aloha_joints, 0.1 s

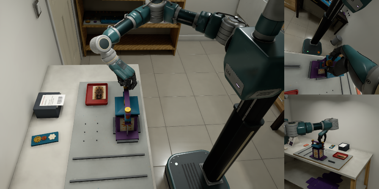R joints 93 42 -104 79 129 -94 -115, 497 -166 235, -1 2 -100, -86 52 2, 26, tips 15 26 124, 24 68 126, 6 68 126, -10 40 66, -22 39 59. Torso joints 785. Base. Camera 609 552 916, -18 -68 -71, -98 20 6
[1.623, 0.726, -1.821, 1.371, 2.257, -1.636, -2.015, 0.28, 0.015, 0.026, 0.124, 0.024, 0.068, 0.126, 0.006, 0.068, 0.126, -0.010, 0.040, 0.066, -0.022, 0.039, 0.059, 0.785, 0.000, 0.000, 0.000]

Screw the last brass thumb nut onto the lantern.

[1.639, 0.607, -1.849, 1.338, 2.126, -1.832, -2.377, 0.21, 0.015, 0.025, 0.124, 0.023, 0.061, 0.125, 0.006, 0.062, 0.125, -0.010, 0.040, 0.066, -0.022, 0.039, 0.059, 0.785, 0.000, 0.000, 0.000]
